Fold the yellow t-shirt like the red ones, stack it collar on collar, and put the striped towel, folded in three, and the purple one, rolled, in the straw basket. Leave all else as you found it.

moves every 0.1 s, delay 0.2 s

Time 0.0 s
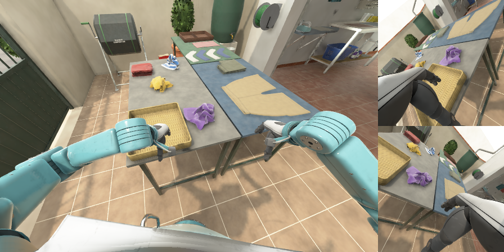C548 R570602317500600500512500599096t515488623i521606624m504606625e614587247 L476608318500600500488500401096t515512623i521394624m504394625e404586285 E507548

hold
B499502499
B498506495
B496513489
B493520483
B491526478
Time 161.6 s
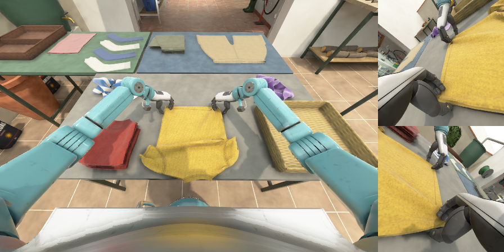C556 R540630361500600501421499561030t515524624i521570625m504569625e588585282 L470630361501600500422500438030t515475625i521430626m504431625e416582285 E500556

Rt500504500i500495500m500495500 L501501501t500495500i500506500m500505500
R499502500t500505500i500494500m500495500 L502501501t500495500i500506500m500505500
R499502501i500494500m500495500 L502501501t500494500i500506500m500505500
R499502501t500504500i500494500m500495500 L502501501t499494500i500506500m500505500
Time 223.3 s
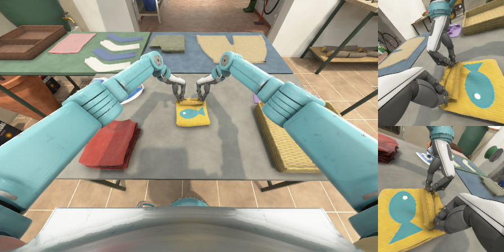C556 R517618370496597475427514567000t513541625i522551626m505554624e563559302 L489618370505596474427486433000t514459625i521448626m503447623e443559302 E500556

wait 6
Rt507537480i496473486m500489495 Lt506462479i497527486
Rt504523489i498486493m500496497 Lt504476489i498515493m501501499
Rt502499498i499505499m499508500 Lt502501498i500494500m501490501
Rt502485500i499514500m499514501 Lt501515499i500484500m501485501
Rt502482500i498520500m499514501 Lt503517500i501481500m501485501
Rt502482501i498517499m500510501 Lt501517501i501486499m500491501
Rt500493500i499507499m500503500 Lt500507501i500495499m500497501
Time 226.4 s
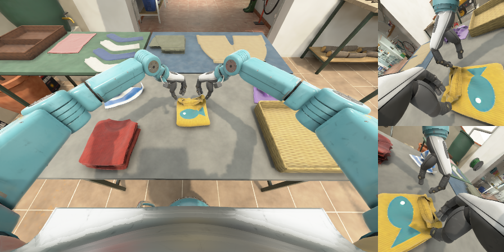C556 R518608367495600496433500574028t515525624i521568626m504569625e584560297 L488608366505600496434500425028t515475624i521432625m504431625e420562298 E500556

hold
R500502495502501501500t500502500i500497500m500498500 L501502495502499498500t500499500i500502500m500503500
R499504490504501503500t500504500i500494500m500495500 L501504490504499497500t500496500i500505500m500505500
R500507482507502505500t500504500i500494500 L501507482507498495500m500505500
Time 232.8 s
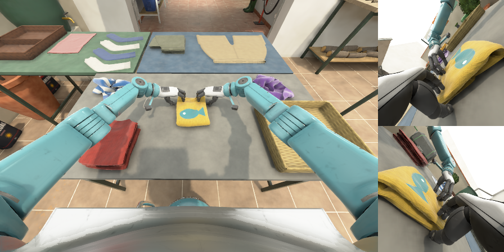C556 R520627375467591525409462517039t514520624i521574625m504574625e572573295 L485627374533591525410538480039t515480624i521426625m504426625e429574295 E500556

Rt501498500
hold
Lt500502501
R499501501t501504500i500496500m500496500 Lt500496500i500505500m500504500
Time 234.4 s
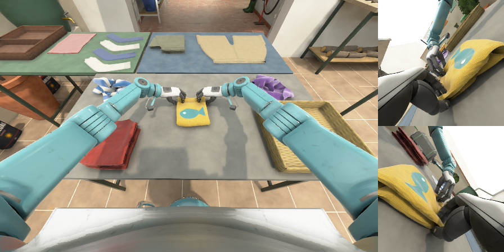C556 R518628376467591525409462518017t514530624i521563625m504562625e567571297 L488629375533591525409538481015t515469624i521441626m504438625e434573296 E500556

R497504500t501502501i500496500m500495500 L503504501t500497500i500507499m500506499
R497504500t501502501i500495500m500495500 L502504501t501496500i500507499m500506499
R498504501t501503501i500495500m500495500 Lt501495500i500507498m500505500
Rt501504500i500495500m500495500 L501504500i500507498m500505500
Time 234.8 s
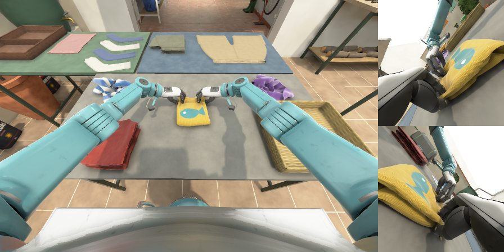C556 R518629376467591525409462517009t514534624i521559625m504557625e566571297 L489629375533591525409538481006t514465624i521446626m504444625e436572297 E500556

Rt501505500i500494500m500494500 Lt501500500i500503499m500506500
Rt501501500i500493499m500493499 Lm500507499
Ri500492499m500495499 Lt501496499i499503499m500502499
R500505500t501510497i499491497m501494497 Lt502482494i498512495m500505496
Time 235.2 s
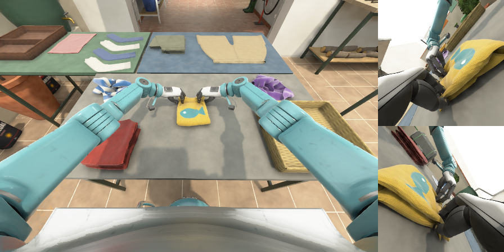C556 R517629376467591525409462517004t514535625i521556627m504554627e564570298 L489629376533591525410538481003t514465625i522447626m504447627e436572297 E500556

Rt503525490i498483492m501490494 Lt504468486i497521490m501510493
Rt505538482i497475487m501486492 Lt506460479i497527485m501514491
Rt506541479i498473485m501484491 Lm501514492
hold
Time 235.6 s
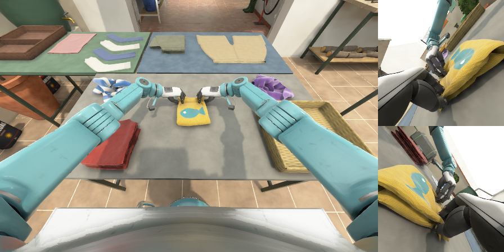C556 R517629376466591525409462517002t514535625i520553626m504552627e564570298 L489629376533591525410538481001t514464624i521448626m504448626e437572297 E500556

hold
hold
hold
Ri497473486
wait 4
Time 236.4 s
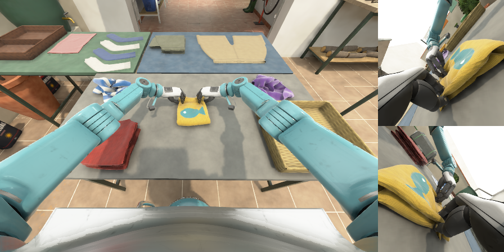C556 R517629376466591525409461517002t514536625i521553626m504553627e564570298 L489629376533591525410538481000t515463624i522448626m509448626e437572297 E500556

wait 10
R501502499 L500501499
R500500499 L500499499
R500496499 L500495500
R500491499 L500491500
R499487499 L500487499t504467485i497523489m496512494
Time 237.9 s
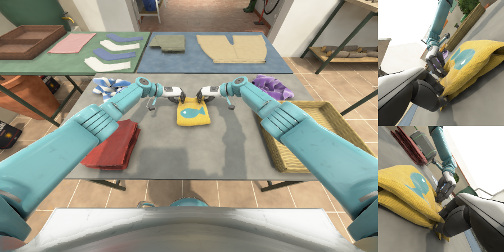C556 R517628376466591525409462518002t514536625i522552626m504553627e566571297 L489628375533591525409538481000t515463624i522448626m509448626e435573296 E500556

R499486498t505534484i497477489m501484492 L499486498t503474490i498518492m496509495
R499485497t504527489i498482492m501487493e518497498 L499485497t502481493i498514494m496507496e481497498
R499483496t503521492i498486494m501489494e519496498 L499484495t503480493m499508496e480496498
R498482495e518496497 L499483494t503480493i500515494e481496497
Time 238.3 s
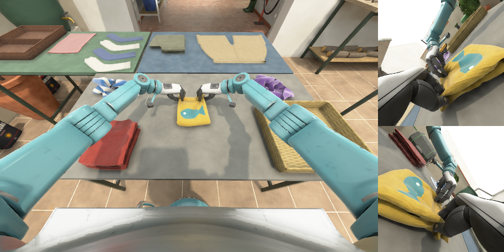C556 R517623375467591525409462518002t514536625i522552626m503554628e572572296 L489623375533591525409538481001t514463624i520448626m505447626e430573296 E500556

R498483494e515497497 L499483495
R499487495 L499486496
R500491497 L499491497
L499496498
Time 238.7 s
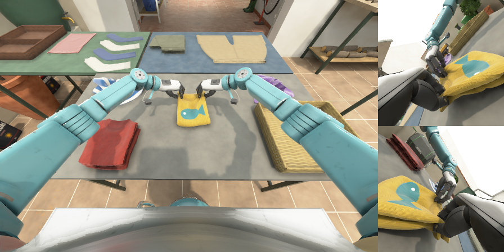C556 R516616373467591525409462518002t514535625i520552626m504553627e579570295 L488616373533591525409538481001t514464625i522448626m504447626e423571295 E500556

hold
R500500500
hold
hold
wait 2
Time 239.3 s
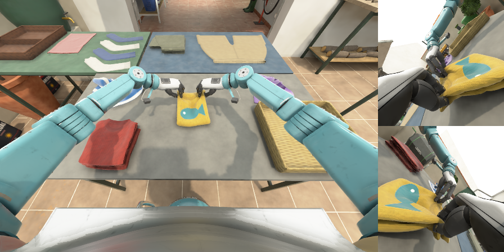C556 R516614372467591525409462517002t514535625i520552626m504553627e581570294 L488614372533591525409538481001t514464625i522448626m504447626e420570294 E500556

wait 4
R500497499 L500497499
R499494497 L499494497
R499489495 L498489495
R497484492 L497484493
R497478490 L497479491
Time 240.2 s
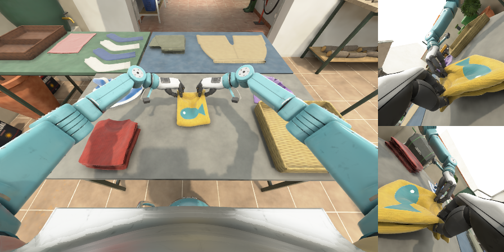C556 R516613372467591525409462518002t514535625i520552626m504553627e582570294 L488613371533591525409538481001t514464625i522448626m504447626e419570294 E500556

R497476489 L496476489
R497475488 L496474488
R495475487 L496475487
R494475487 L494475486e480487495
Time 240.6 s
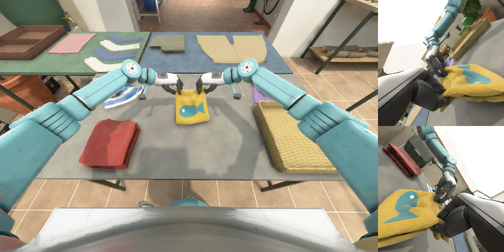C556 R514603367467591525409462518002t514535625i520552626m504553627e588567293 L487604367533591525409538481001t514464625i522448626m504447626e412567293 E500556

R492475486e512486500 L492475486e479486494
R489476484e510485500 L489476484t503477492i498516494m501509496
R486476483 L487477483t503479492i498514494m501508496
R484476482 L485477482
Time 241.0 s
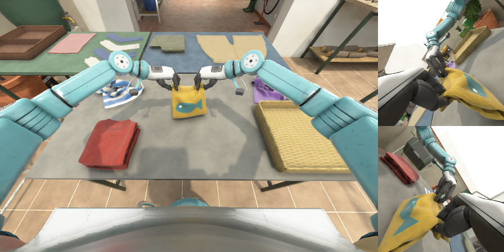C556 R512593361467591525409462517002t514535625i520552626m504553627e594562292 L484593361533591525409538481001t514464625i522448626m504447626e404562291 E500556

R483478482 L484477482t502478492i494514494m501509495
R483478482 L483477482m500509496
R483478481 L482478481
R480481481 L480481480
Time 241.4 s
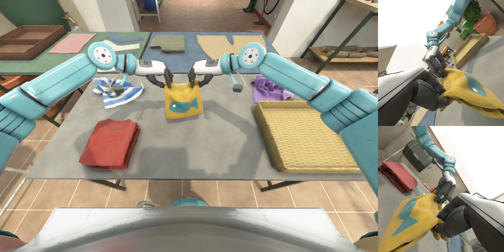C556 R505583354467591525409462518002t514535625i520552626m504553627e596557293 L477583354533591525409538481001t514464625i520448626m505447626e395558286 E500556

R476484481 L477485481
R472488480 L472488481
R469491480e487490509 L469492480
R468492479 L468493479
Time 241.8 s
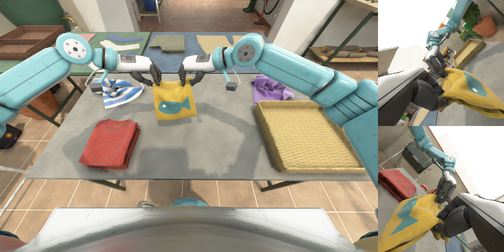C556 R496576346467591525409462518002t514535625i520552626m504553627e595553295 L468576345533591525409538481001t512464625i517448626m503448626e386554279 E500556

R467494479 L467494480e478491470
R467494479 L467494480e480488470
R467494480 L467495479
R467494480 L467495479
